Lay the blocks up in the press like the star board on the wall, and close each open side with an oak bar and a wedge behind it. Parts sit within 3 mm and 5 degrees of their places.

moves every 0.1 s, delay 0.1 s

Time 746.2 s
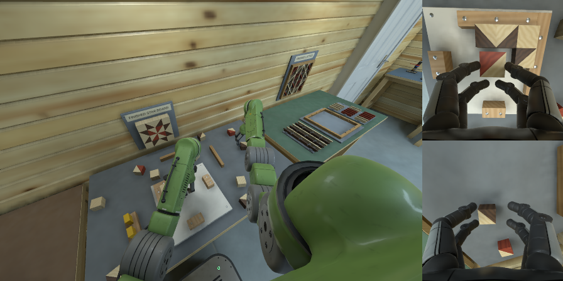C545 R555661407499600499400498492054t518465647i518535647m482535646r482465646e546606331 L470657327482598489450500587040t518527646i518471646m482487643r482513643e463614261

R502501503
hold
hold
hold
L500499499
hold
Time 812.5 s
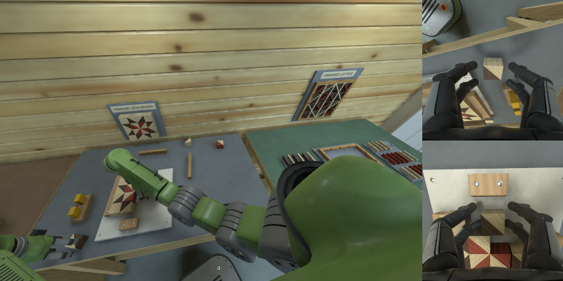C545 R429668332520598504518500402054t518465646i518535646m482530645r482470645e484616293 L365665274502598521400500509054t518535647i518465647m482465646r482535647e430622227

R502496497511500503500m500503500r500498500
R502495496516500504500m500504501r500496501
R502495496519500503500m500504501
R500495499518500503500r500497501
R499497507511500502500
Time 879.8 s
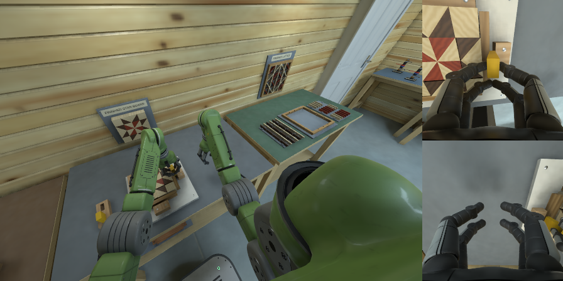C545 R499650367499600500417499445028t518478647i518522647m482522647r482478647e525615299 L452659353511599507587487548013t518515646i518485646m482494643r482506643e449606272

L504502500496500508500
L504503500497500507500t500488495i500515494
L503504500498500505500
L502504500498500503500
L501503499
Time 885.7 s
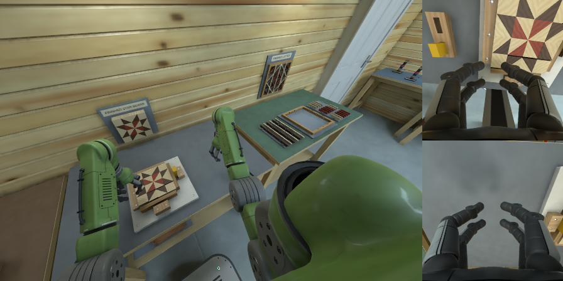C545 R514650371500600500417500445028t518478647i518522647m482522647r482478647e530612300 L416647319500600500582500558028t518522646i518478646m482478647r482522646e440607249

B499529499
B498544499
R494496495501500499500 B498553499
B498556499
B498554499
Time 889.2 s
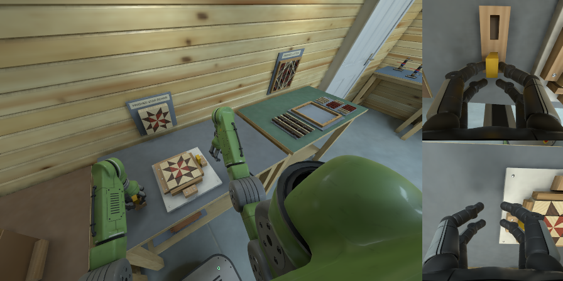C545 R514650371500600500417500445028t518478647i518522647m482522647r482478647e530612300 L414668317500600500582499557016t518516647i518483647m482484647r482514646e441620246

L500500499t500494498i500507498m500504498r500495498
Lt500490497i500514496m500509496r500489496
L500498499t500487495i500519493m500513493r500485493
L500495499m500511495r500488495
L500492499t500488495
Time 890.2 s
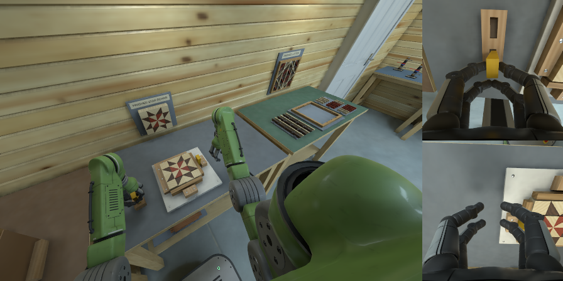C545 R514650371500600500417500445028t518478647i518522647m482522647r482478647e530612300 L416662318500600500580500560013t518514646i518485646m482493643r482505643e441617247

L521480507499485502500
L525482509498483502500
L527488509498482501500e508488513
L527493510498481501500
L527497509498481501500
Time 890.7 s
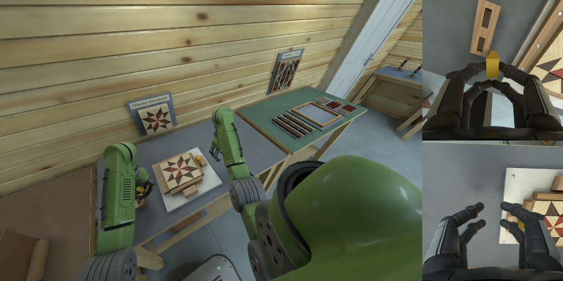C545 R514650371500600500417500445028t518478647i518522647m482522647r482478647e530613300 L427655322497600496560505580013t518514646i518485646m482493643r482505643e444613251

L527500509497481501500
L527499510497481501500
L527499510498481501500
L527499509498481501500
L526499508498481500500
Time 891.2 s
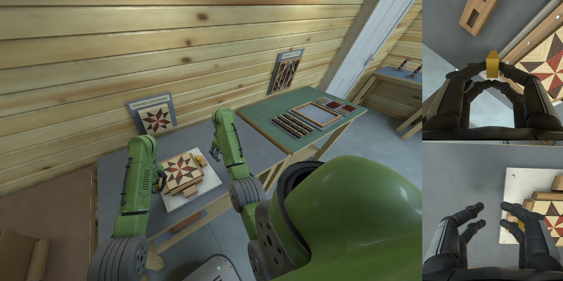C545 R514651371500600500417500445028t518478647i518522647m482522647r482478647e530613300 L442655328497599490528510595013t518514646i518485646m482493643r482505643e449611258

L527499509497481500500
L526499509497482500500
L527499509498482500500
L526499509498481499500
L526499509498481499500
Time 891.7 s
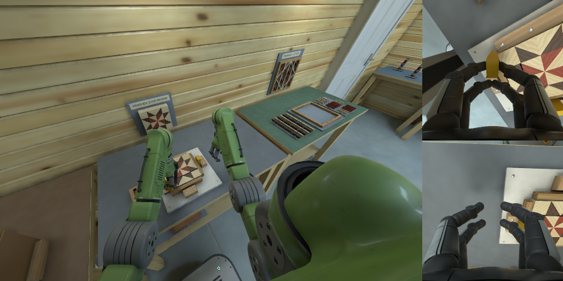C545 R514651371500600500417500445028t518478647i518522647m482522647r482478647e530613300 L456655333501599485494515599013t518514646i518485646m482493643r482505643e454610267

L526499509497481499500
L526499509498481499500
L525499508498482499500
L522500507498484499500
L517503505499487499500
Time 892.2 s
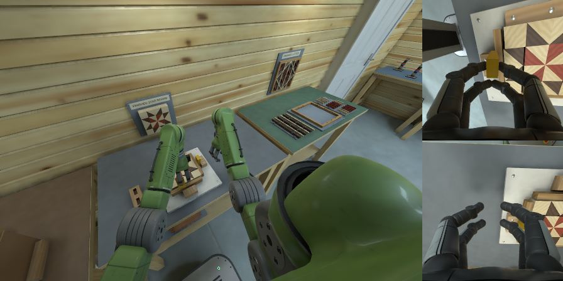C545 R514651371500600500417500445028t518478647i518522647m482522647r482478647e530613300 L470655339508598481462521590013t518514646i518485646m482493643r482505643e458608274

L513507503499490499500
L508506501500494499500
L503503500500497499500
L501500499
L500499499
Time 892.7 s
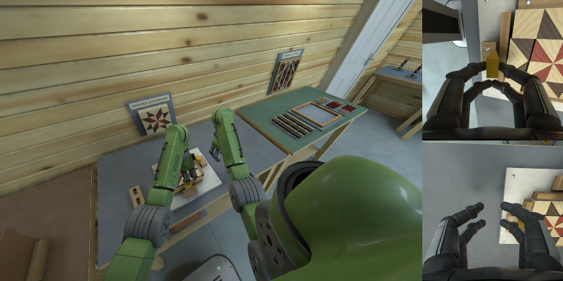C545 R514651371500600500417500445028t518478647i518522647m482522647r482478647e530613300 L475657341512597480451523584013t518514646i518485646m482493643r482505643e460611277

hold
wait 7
L499500498
L499502499501500501500
L499504499501501502500
L499504499
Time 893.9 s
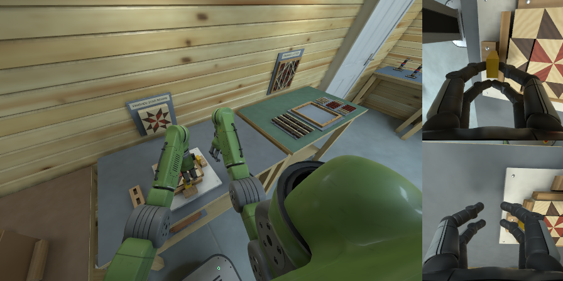C545 R514651371500600500417500445028t518478647i518522647m482522647r482478647e530613300 L475658341511598481451522584013t518514646i518485646m482493643r482505643e460612277

L499503500500500501500e500499502
L498502501501500501500e500497502
L498500501502500501500e500498501
L499500500503500501500
L499499499505500502500
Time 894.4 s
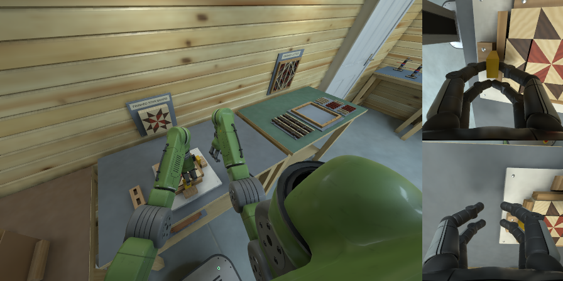C545 R514651371500600500417500445028t518478647i518522647m482522647r482478647e530613300 L475661342509598482451520585013t518514646i518485646m482493643r482505643e460612277

L500499498506500503500
L501499496506500504500
L502501495506500504500
L502502494507500505500
L502503494507500504500
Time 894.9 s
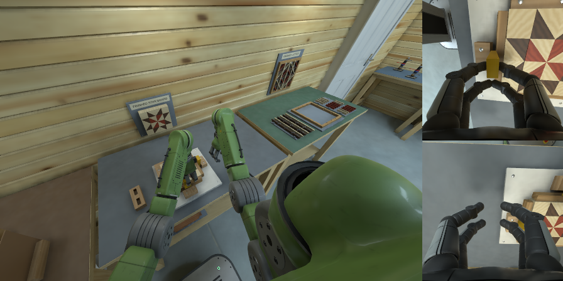C545 R514651371500600500417500445028t518478647i518522647m482522647r482478647e530613300 L475661342503600492450509586013t518514646i518485646m482493643r482505643e462617272

L502503495505500503500
L501504496503500502500
L501504497502500501500
L500503498
L500502498
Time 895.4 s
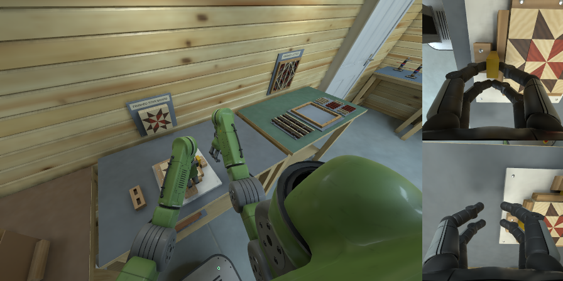C545 R514651371500600500417500445028t518478647i518522647m482522647r482478647e530613300 L476663340498600500450499587013t518514646i518485646m482493643r482505643e463623267

Lt500494498i500509497m500504499r500496499e499491496
Lt500500501i500501500m500501500r500499500
Lt500501500i500499500m500499500r500501500
L500499499501500500500t500501500i500498500m500498500r500502500
Lt500502499i500498499m500498499r500502499
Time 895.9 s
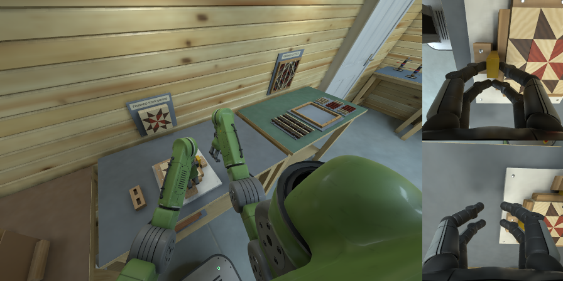C545 R514651371500600500417500445028t518478647i518522647m482522647r482478647e530613300 L476664340498600500450499587016t518516647i518484647m482492644r482506644e463622267

Lt500503500i500498500m500497500r500503500
Lt500506500i500495500m500492502r500511502
Lt500504500m500490503r500512503
Lm500491503r500511503
Lm500494502r500507502
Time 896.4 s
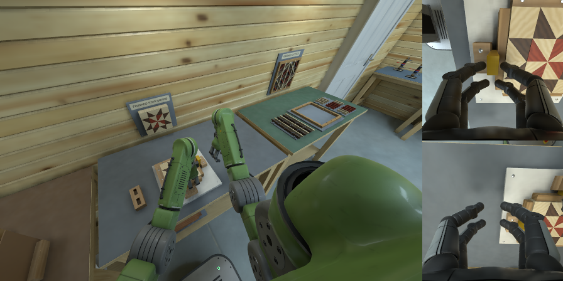C545 R514651371500600500417500445028t518478647i518522647m482522647r482478647e530613300 L476664340498600501450498587026t518521647i518480647m482485645r482514645e463622266

Lm500496501
hold
hold
L499491498r500501500
L500483498499500500500
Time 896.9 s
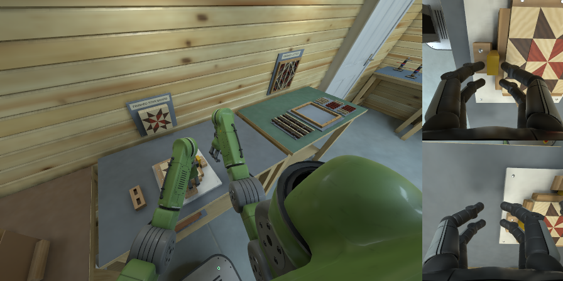C545 R514651371500600500417500445028t518478647i518522647m482522647r482478647e530613300 L476664340498600501450498587028t518522647i518478647m482478647r482521647e463622266

L500481499
L498483499
L488490502
L480496505500499499500
L482500505
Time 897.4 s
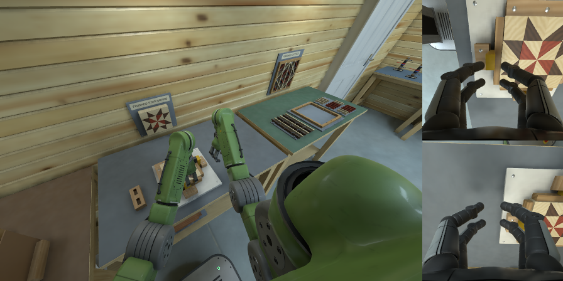C545 R514651371500600500417500445028t518478647i518522647m482522647r482478647e530613300 L473656341498600500450499587028t518522647i518478647m482478647r482522647e462617268

L488502503500500499500
L495505500
L499506499
L501507498
L501505499
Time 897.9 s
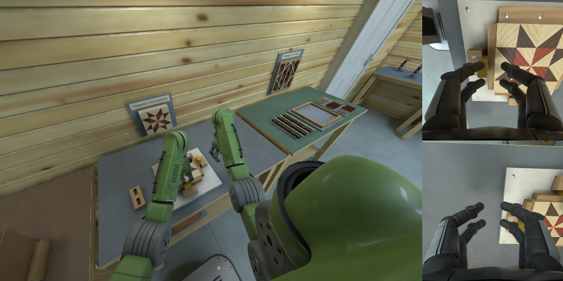C545 R514651371500600500417500445028t518478647i518522647m482522647r482478647e530613300 L469659342500600500450500586028t518522647i518478647m482478647r482522647e460618269

L500503499
hold
L499498499
L499494498t500503500i500497500m500497500r500503500
L494487495t500508500i500492500m500491500r500508500
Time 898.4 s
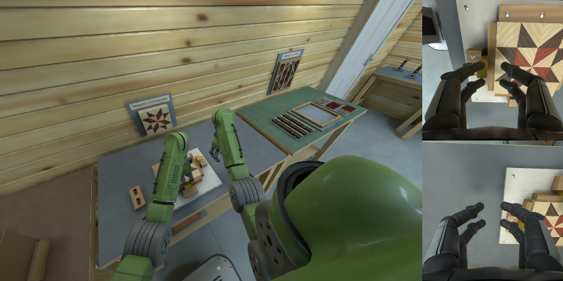C545 R514651371500600500417500445028t518478647i518522647m482522647r482478647e530613300 L469660343500600500450500586028t518522647i518478647m482478647r482522647e460619269

L488481491t500514500i500487500m500486500r500514500
L480474487t500513500i500486500m500486500r500514500
L474471484t500509500
L470472481
L467476479i500498500
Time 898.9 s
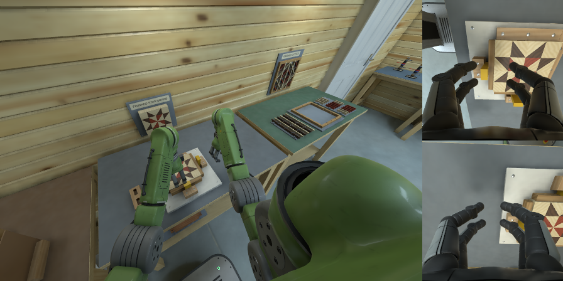C545 R514651371500600500417500445028t518478647i518522647m482522647r482478647e530613300 L460648337500600500450500586058t518537647i518463647m482463647r482537647e456613265

L468485480
L471494482
L477499485
L483500489
L489500493
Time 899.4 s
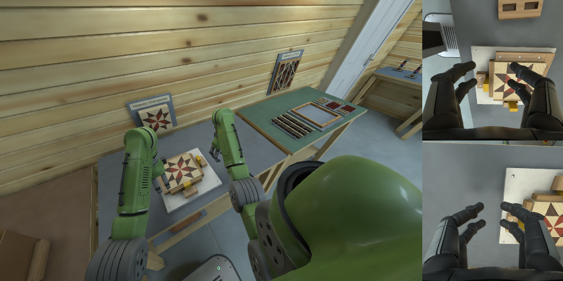C545 R514651371500600500417500445028t518478647i518522647m482522647r482478647e530613300 L446643329500600500450500586060t518538647i518462647m482462647r482538647e451608257

L494499495
hold
hold
hold
hold
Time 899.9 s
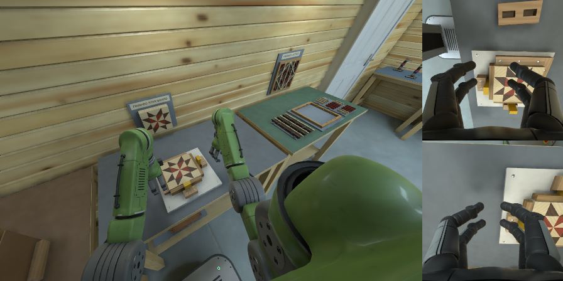C545 R514651371500600500417500445028t518478647i518522647m482522647r482478647e530613300 L443643327500600500450500586060t518538647i518462647m482462647r482538647e449608255

hold
hold
hold
hold
hold
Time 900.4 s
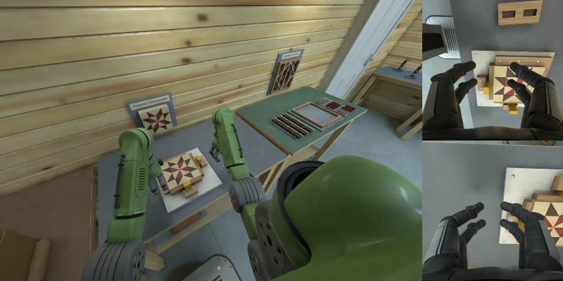C545 R514651371500600500417500445028t518478647i518522647m482522647r482478647e530613300 L443643327500600500450500586060t518538647i518462647m482462647r482538647e449608256

done
